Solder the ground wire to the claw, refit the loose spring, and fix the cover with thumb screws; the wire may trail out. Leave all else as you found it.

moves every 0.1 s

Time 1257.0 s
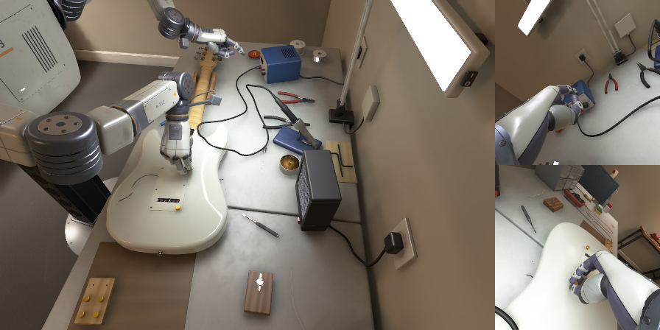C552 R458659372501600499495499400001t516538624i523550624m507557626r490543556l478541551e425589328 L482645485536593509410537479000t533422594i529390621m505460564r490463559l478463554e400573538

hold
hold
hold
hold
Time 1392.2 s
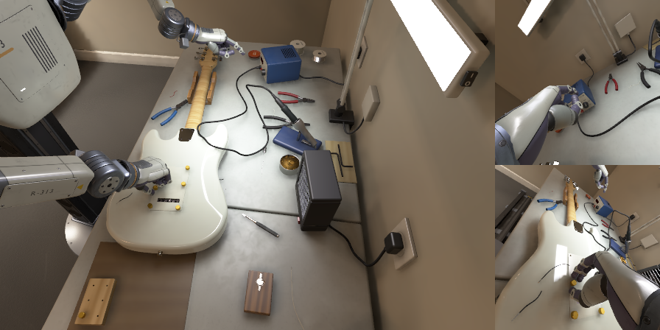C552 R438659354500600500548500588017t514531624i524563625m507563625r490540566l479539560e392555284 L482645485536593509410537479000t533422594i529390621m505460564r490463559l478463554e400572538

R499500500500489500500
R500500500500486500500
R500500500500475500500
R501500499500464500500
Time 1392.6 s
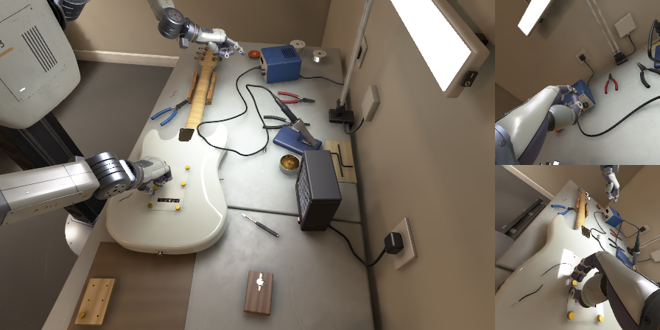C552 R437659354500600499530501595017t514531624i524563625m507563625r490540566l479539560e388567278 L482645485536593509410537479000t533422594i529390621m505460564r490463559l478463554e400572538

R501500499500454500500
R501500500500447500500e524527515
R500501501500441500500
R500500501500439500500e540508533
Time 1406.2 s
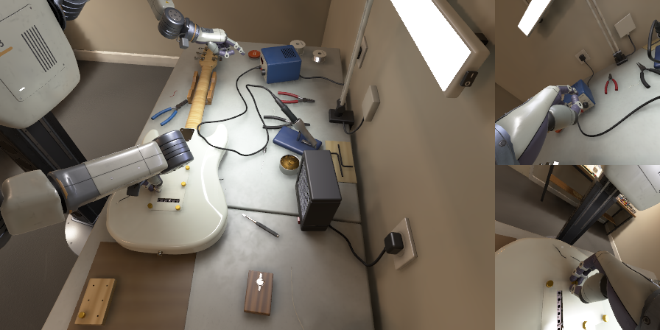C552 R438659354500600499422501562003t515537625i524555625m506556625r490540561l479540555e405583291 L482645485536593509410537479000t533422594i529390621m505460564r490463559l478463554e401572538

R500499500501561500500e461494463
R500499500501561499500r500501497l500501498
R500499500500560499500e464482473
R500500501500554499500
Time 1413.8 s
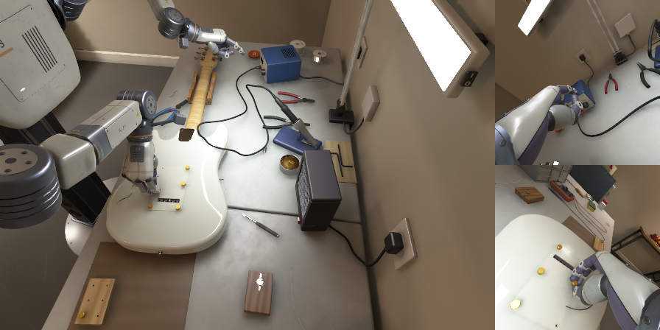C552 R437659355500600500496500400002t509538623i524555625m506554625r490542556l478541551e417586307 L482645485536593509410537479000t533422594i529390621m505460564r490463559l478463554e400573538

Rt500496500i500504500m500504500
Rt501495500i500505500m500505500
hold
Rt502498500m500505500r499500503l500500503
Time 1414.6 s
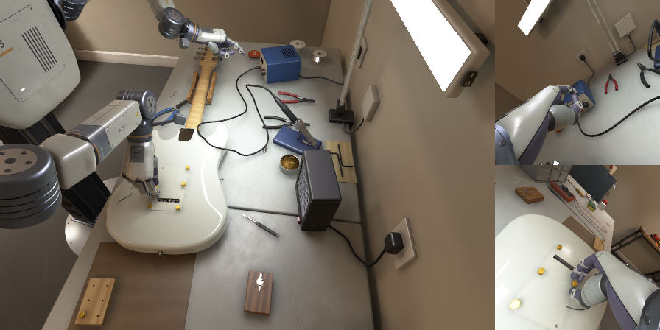C552 R437659355500600500496500400016t514531624i524562625m506563625r490540563l479539557e417586307 L482645485536593509410537479000t533422594i529390621m505460564r490463559l478463554e400573538

R500484500t501500500r500500502e500487498
R499475496500495500500r500500502e499475495
R495472488500481500500l501500501
R491477478500465500500
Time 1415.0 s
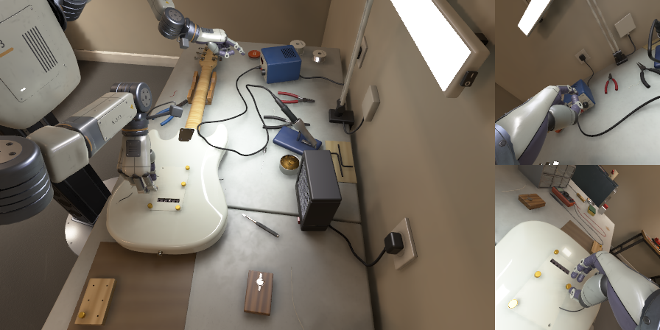C552 R437652353500600500504500400017t514531624i524563625m506563625r490540566l479539559e416579305 L482645485536593509410537479000t533422594i529390621m505460564r490463559l478463554e400573538

R488486470500454500500
R487495466500449500500e457473450
R487499465500447500500e444475445
R487500466500446500500e429479441
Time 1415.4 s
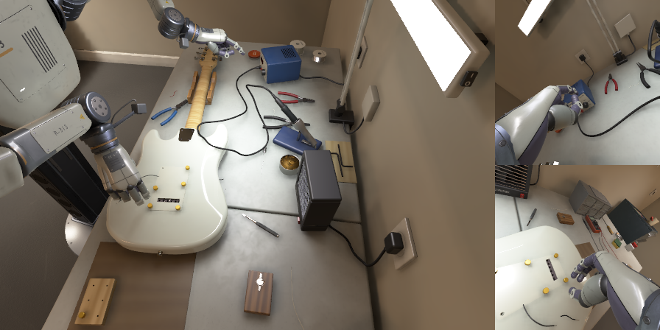C552 R432649342500600500562500422017t514531624i524563625m506563625r490540566l479539559e400568287 L482645485536593509410537479000t533422594i529390621m505460564r490463559l478463554e400572538

R486499466500445500500e411487440
R486499467500447499500e402494449
R487499468500450499500e400498460
R488500470500453499500e409500475
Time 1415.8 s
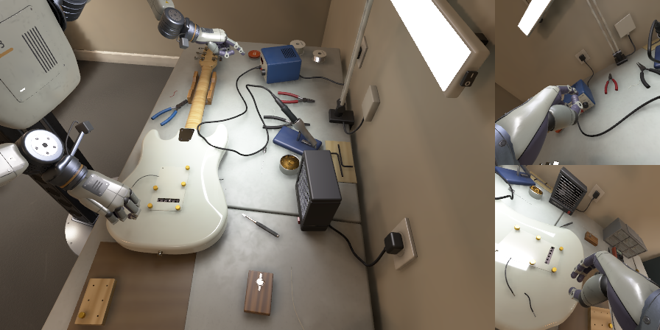C552 R427649330500600500598500478017t514531624i524563625m506563625r490540566l479539559e366565268 L482645485536593508410537479000t533422594i529390621m505460564r490463559l478463554e400573538

R491500474500460500500e429501487
R493500479500467499500e445506493
R495500482500471500500e459512496
R494500483500473500500e464517497
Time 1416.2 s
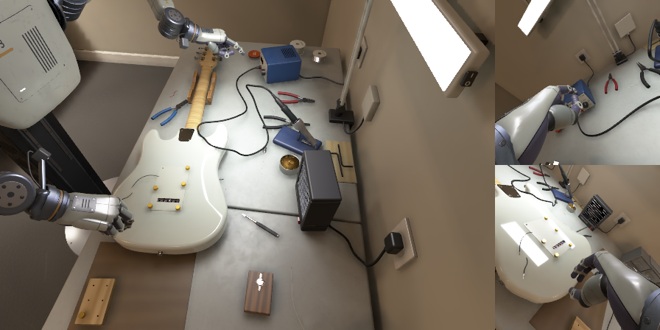C552 R424649321500600500597500524017t514531624i524563625m506563625r490540566l479539559e343567265 L482645485536593509410537479000t533422594i529390621m505460564r490463559l478463554e400573538

R494499482500473500500e471516499
R494500482500473499500e478514500
R494500483500472499500e483515500
R494500483499472500500e488514499
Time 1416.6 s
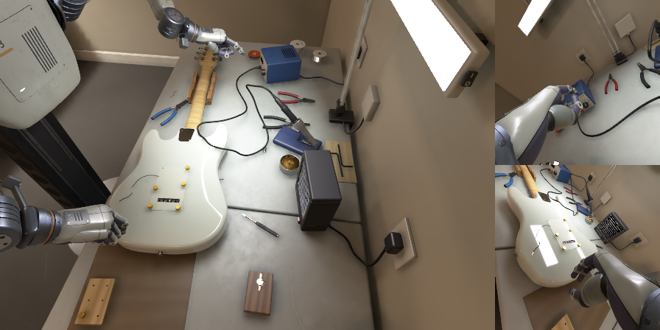C552 R421649315500600500583500555017t514531624i524563625m506563625r490540566l479539559e334572265 L482645485536593509410537479000t533422594i529390621m505460564r490463559l478463554e400573538

R492500481499468500500e496512500
R491500478500464500500e502509499
R490500476500460500500e509508498
R489500473500455500500
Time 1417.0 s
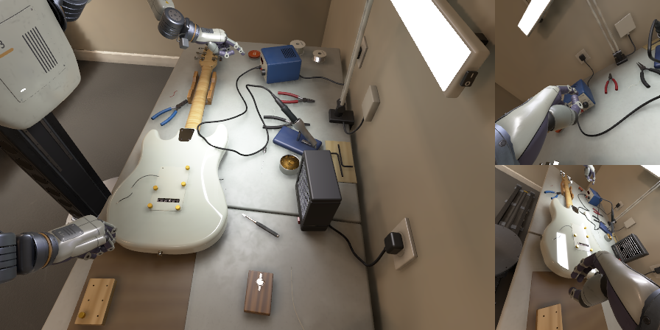C552 R418649307500600499552500585017t514531624i524563625m506563625r490540566l479539559e333577264 L482645485536593509410537479000t533422594i529390621m505460564r490463559l478463554e400573538

R488500469500449500500
R488500467500445500500
R488500467500445500500
R488501466499445500500e536493502
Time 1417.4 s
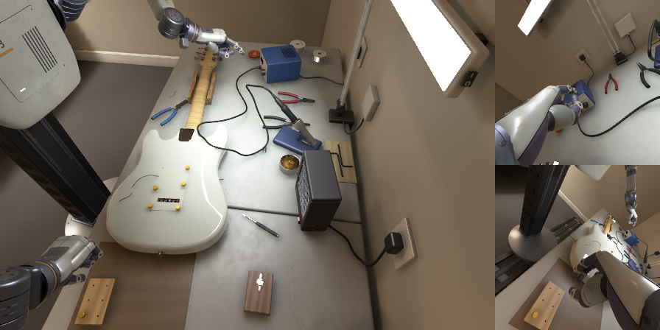C552 R413649295501600500488500599017t514531624i524563625m506563625r490540566l479539559e343576264 L482645485536593509410537479000t533422594i529390621m505460564r490463559l478463554e400573538

R487506466499448501500
R489520466499458501500
R491534470499471501500
R494540476499484500500
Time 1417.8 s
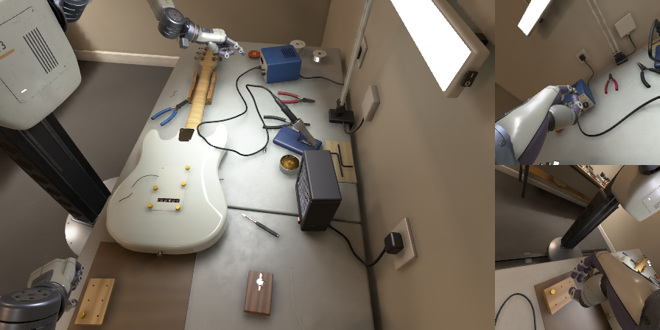C552 R409655283501600501438500578017t514531624i524563625m506563625r490540566l479539559e353576265 L482645485536593509410537479000t533422594i529390621m505460564r490463559l478463554e400573538

R497534485
R499520492
R500508498499500500500
hold
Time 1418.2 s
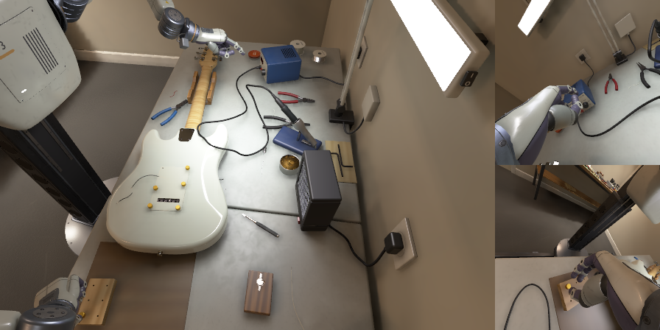C552 R408664279501600501433500574017t514531624i524563625m506563625r490540566l479539559e356579265 L482645485536593509410537479000t533422594i529390621m505460564r490463559l478463554e400573538

hold
R500501499
R501507499
R501513499e508501501
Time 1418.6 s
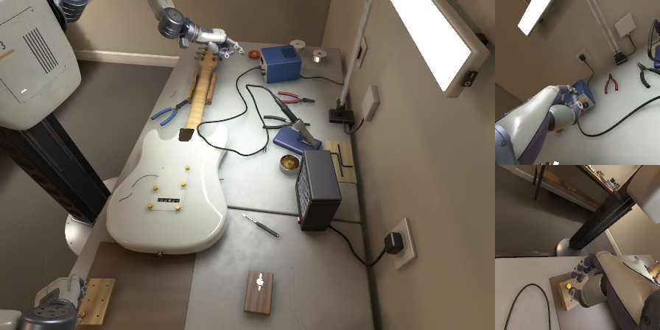C552 R408664279501600500433500575017t514531624i524563625m506563625r490540566l479539559e357579265 L482645485536593509410537479000t533422594i529390621m505460564r490463559l478463554e400573538

R501515500
R501513500
R500511500
R500508500
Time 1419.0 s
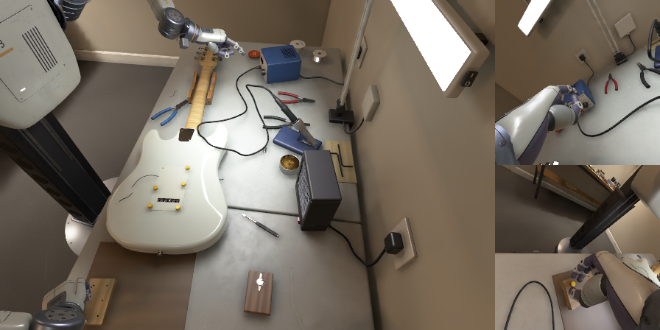C552 R408669279501600500433500575017t514531624i524563625m506563625r490540566l479539559e359580266 L482645485536593509410537479000t533422594i529390621m505460564r490463559l478463554e400573538

R500505500
hold
hold
hold
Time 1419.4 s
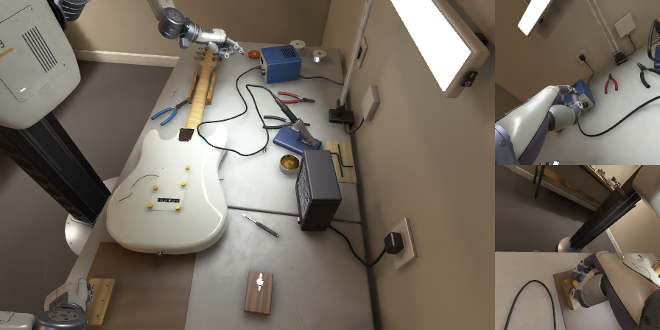C552 R408671279501600500433500575017t514531624i524563625m506563625r490540566l479539559e360581266 L482645485536593509410537479000t533422594i529390621m505460564r490463559l478463554e400573538

Rt501504500i500495500m500495500
hold
Rt500504500i500494500m500495500
Rt500504500i500494500m500495500
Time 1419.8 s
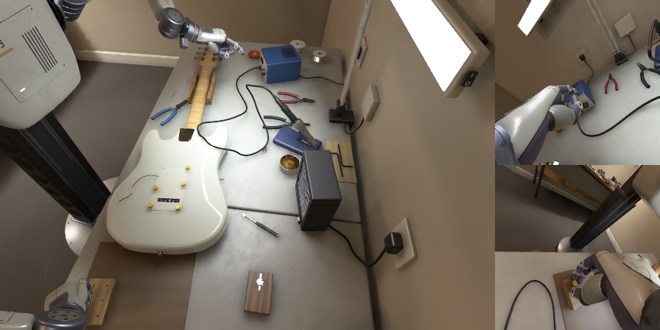C552 R408671279501600500433500575008t515535624i524558626m506558625r490540566l479539559e360581266 L482645485536593509410537479000t533422594i529390621m505460564r490463559l478463554e400573538

Ri500494500m500495500
Rt500499500i500499499m500495500
Rt501504499i499497499m500499499
Rt501510497i499496498m500498498r500501498l500500498
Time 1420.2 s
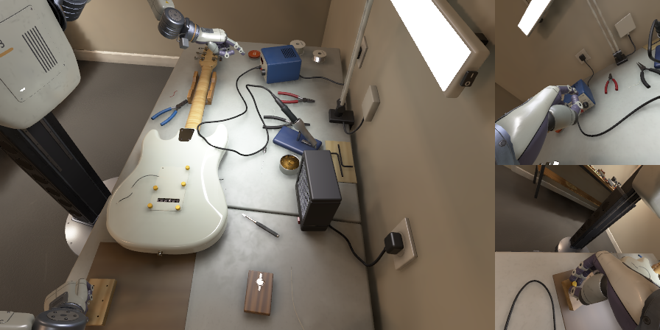C552 R408671279501600500433500575005t515534625i524555626m506554626r490540566l479539559e360581266 L482645485536593509410537479000t533422594i529390621m505460564r490463559l478463554e400573538

Rr500500497
Ri499495498m500496498r500500497l501500497
Rr500500497
Rr500500497l501500498
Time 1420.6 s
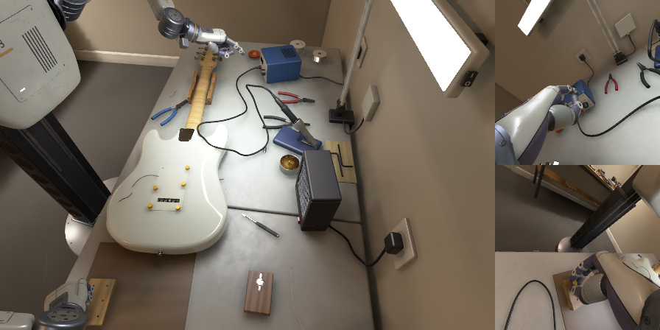C552 R408671279501600500433500575003t515537624i525554625m506555625r490540562l479540556e360581266 L482645485536593509410537479000t533422594i529390621m505460564r490463559l478463554e400573538

Rt501509498r500500497l500500498
Rr500500497l500500498
Rt501509497r500501497l500500498
R500499500m500495498l500501498
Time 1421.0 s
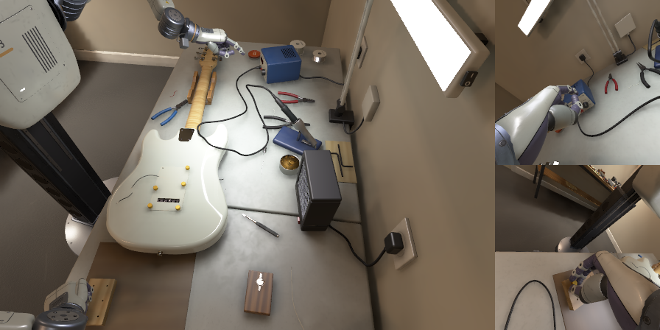C552 R408671279501600500433500575003t515537624i525554625m506555625r490540559l479540554e360581266 L482645485536593509410537479000t533422594i529390621m505460564r490463559l478463554e400573538

R500492500t501509497r500501498l500501498
R500482500500498500500t501510497
R500469502500494500500i498495498r500501499l500501499
R500460506500489500500m499494497l500501499
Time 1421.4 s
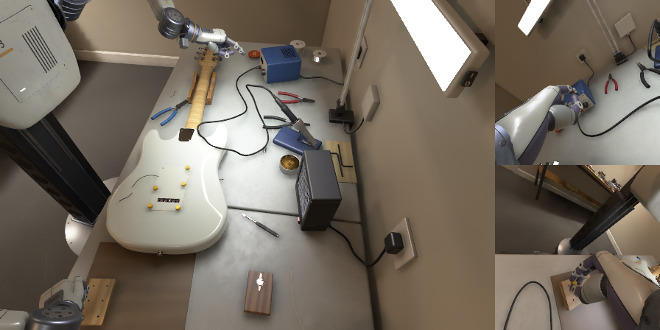C552 R408665279501600500431500573003t515537624i524554625m507556626r490541557l478541552e358579265 L482645485536593509410537479000t533422594i529390621m505460564r490463559l478463554e400573538

R503453514500484500500e498483500
R506453524500481500500r499501499e506482502
R512467538500480501500t502511496i499494498e520485505
R516485551500480501500r500501499e533489509
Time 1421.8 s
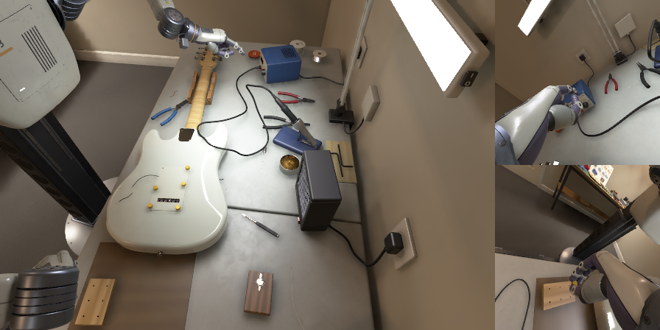C552 R411649287501600500417501556003t515537624i524554625m506555625r490542556l478542551e359573266 L482645485536593509410537479000t533422594i529390621m505460564r490463559l478463554e400573538

R519496558500481501500
R519500559500481500500
R519500559500482500500e547497519
R519500560500482500500e550495524
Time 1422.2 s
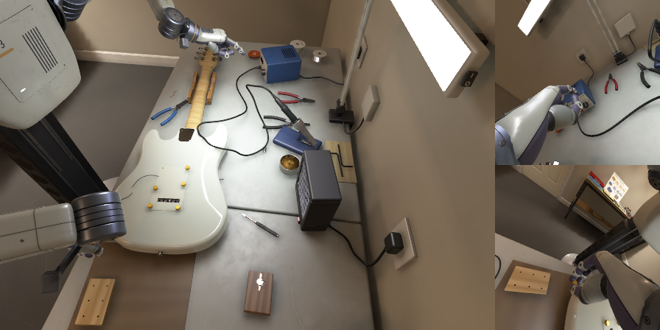C552 R418648309500600500406501533002t515537624i525554625m506555625r490543556l478542551e376571271 L482645485536593509410537479000t533422594i529390621m505460564r490463559l478463554e400573538

R519500560500482500500e552498529
R519500561500481500500e552498534
R519500560501481500500e550502537
R519500559501481500500e548502541
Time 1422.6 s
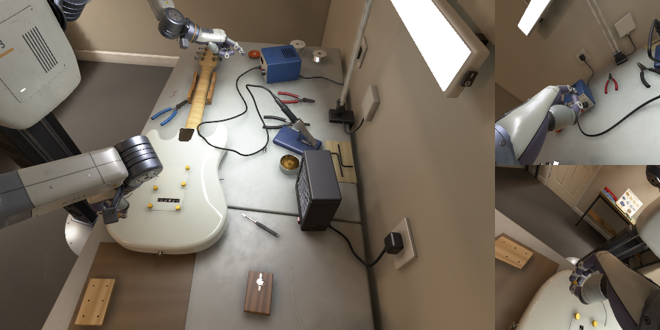C552 R425648331500600499400500510002t515537624i525554625m506555625r490543556l478542551e395570283 L482645485536593509410537479000t533422594i529390621m505460564r490463559l478463554e400573538

R519500560501482500500e547501547
R519501560500482500500
R519500560500482500500
R519501559500481500500e536506556
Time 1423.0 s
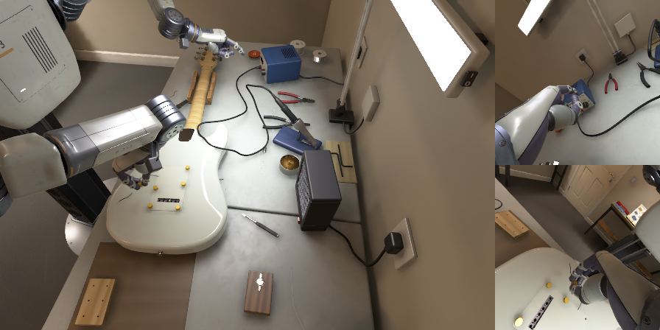C552 R433648353500600499401500486002t515537624i525554625m506555625r490543556l478542551e412572301 L482645485536593509410537479000t533422594i529390621m505460564r490463559l478463554e400573538

R518505556501483499500e531506556
R515511549500485499500
R510518533
R505521517500496500500
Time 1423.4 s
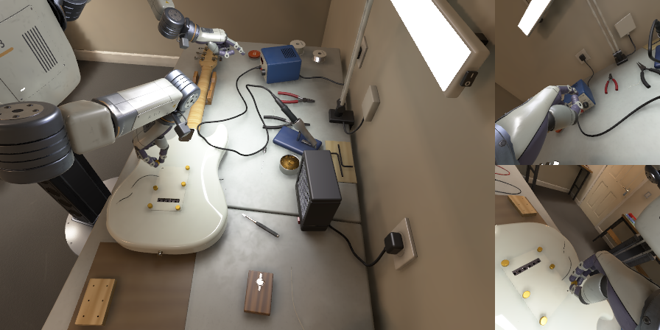C552 R439651371500600499406500467002t515537624i525554625m506555625r490543556l478542551e423575320 L482645485536593509410537479000t533422594i529390621m505460564r490463559l478463554e400573538

R502516504
Rt500510497i498494498
hold
hold
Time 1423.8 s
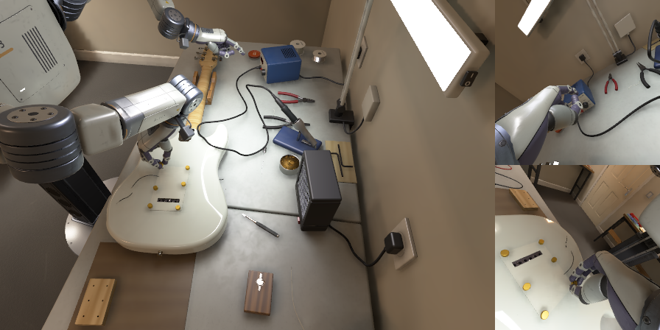C552 R439655372500600500406500467002t515537624i525554625m506555625r490543556l478542551e423578321 L482645485536593509410537479000t533422594i529390621m505460564r490463559l478463554e400573538

hold
R500501500
R499503500
R498505501
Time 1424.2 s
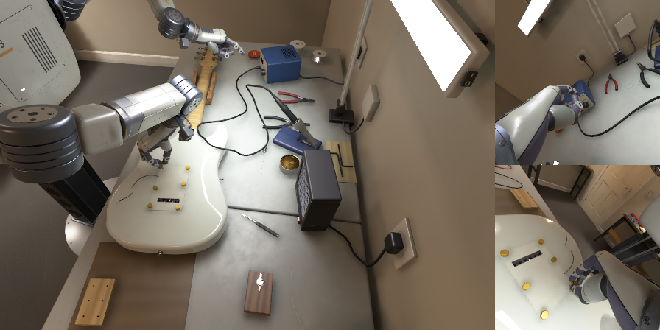C552 R439656373500600500406500467002t515537624i524554625m506555625r490543556l478542551e423578321 L482645485536593509410537479000t533422594i529390621m505460564r490463559l478463554e400573538

R498506501
R499506501
R500505500
R500504500
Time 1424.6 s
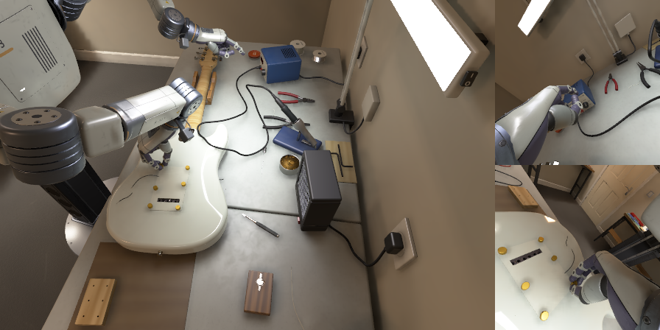C552 R439658373500600500406500467002t515537624i524553625m506555625r490543556l478542551e423580322 L482645485536593509410537479000t533422594i529390621m505460564r490463559l478463554e400573538

R500503500
R500499500
Rt502512496i498496499
hold
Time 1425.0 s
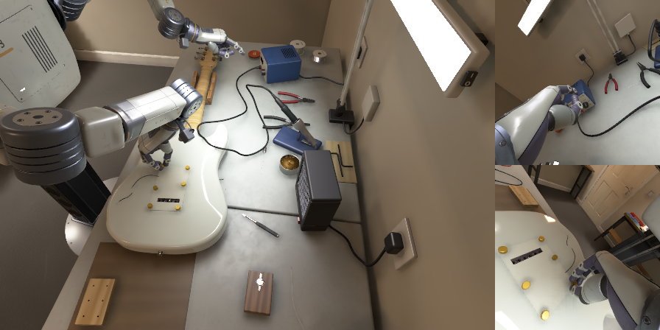C552 R439658373500600500406500467002t515537624i524553626m506555625r490543556l478542551e423580322 L482645485536593509410537479000t533422594i529390621m505460564r490463559l478463554e400573538

hold
hold
hold
R499500500t502513496i499494498m500494497
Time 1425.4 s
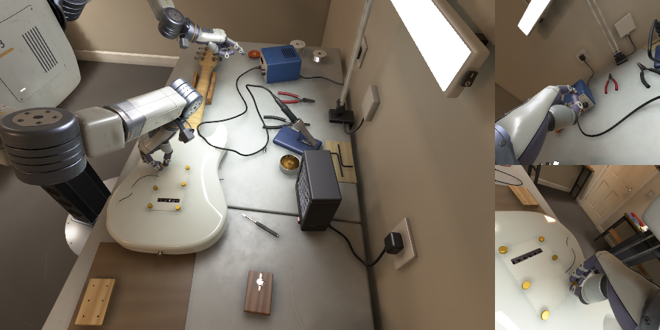C552 R439658373500600500406500467002t515537624i524554626m506555625r490543556l478542551e423580322 L482645485536593509410537479000t533422594i529390621m505460564r490463559l478463554e400573538

R499501500500505500500
R499501500500524500500
R499501499501545500500e489505471
R499500499501560500500
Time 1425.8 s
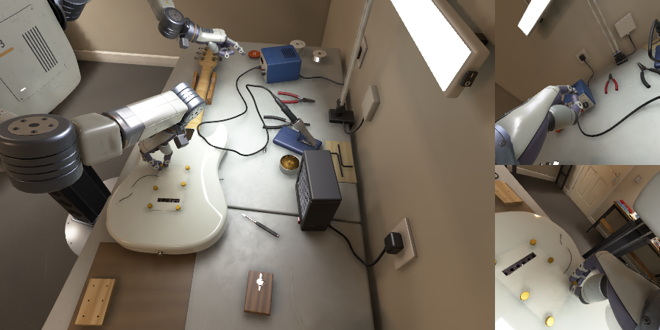C552 R439658373501600499400500492002t515537624i524553626m506555625r490543556l478542551e422582317 L482645485536593509410537479000t533422594i529390621m505460564r490463559l478463554e400572538

R499500499501563500500e479503455
R499500499500564500500
R499500499500563500500e471497453
R499500499501564500500
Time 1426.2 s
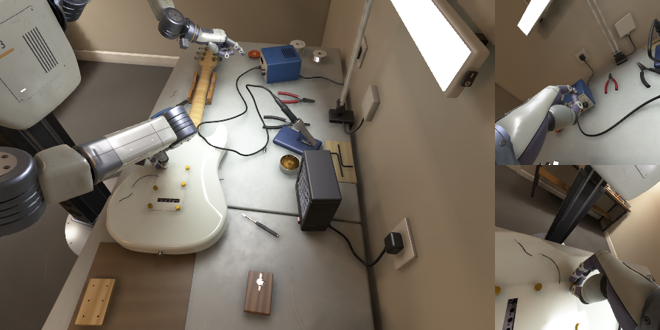C552 R439658373500600499425501566002t515537624i524553626m506555625r490543556l478542551e413582301 L482645485536593509410537479000t533422594i529390621m505460564r490463559l478463554e400573538

R499500499501563500500e469486459
R499500500501559500500
R499500500500555500500e480467480
R499500500501544499500
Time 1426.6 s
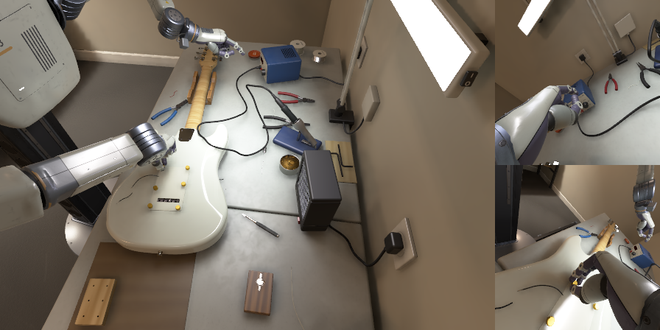C552 R439659373500600499492501600002t514537624i524553626m506555625r490543556l478542551e403575289 L482645485536593509410537479000t533422594i529390621m505460564r490463559l478463554e401572538

R499500500501529499500
R499500500501517500500
R500500500500511500500
R500500501500510500500
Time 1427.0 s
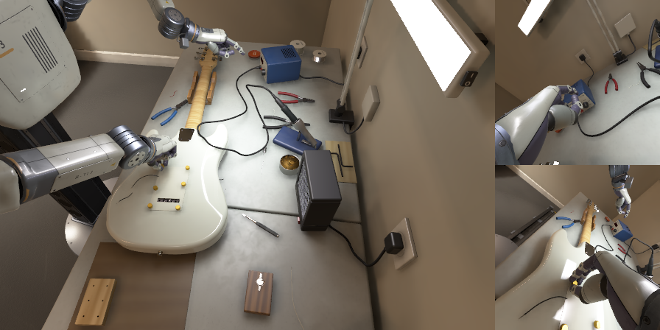C552 R438659373500600500522500598002t515537624i524553626m506555625r490543556l478542551e402566289 L482645485536593509410537479000t533422594i529390621m505460564r490463559l478463554e400573538

R500500501500509499500e507474515
R499500501500509500500
R499501502500509500500
R497501503500509501500
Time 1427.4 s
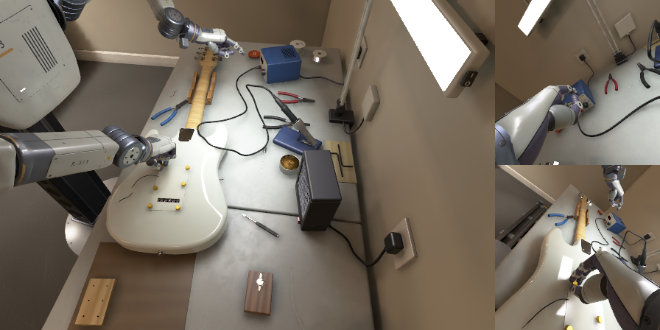C552 R438659373500600500534500594002t514537624i524553626m506555625r490543556l478542551e404556295 L482645484536593509410537479000t533422594i529390621m505460564r490463559l478463554e400573538

R490501509501506503500e503499504
R495500504500508502500e483549461
R500500498500511500500t505515495i499496498e475568447
R509498489498514497500t501509497m500496499
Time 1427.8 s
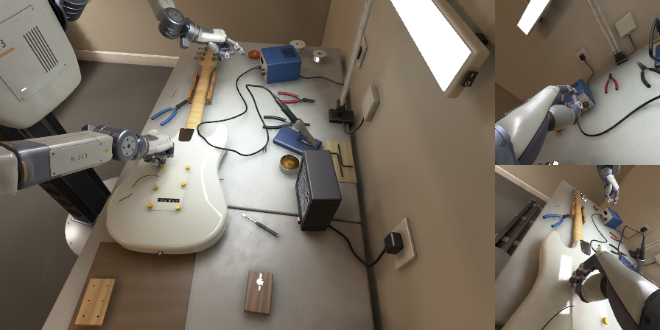C552 R437659375498600501544500590000t516543623i524551625m507554625r490543556l478542551e401565289 L482645485536593509410537479000t533422594i529390621m505460564r490463559l478463554e400573538

R506500493498519498500i498495498
R505502496498529499500i498494498
R505502495499538499500m498490496
R504502494499547499500
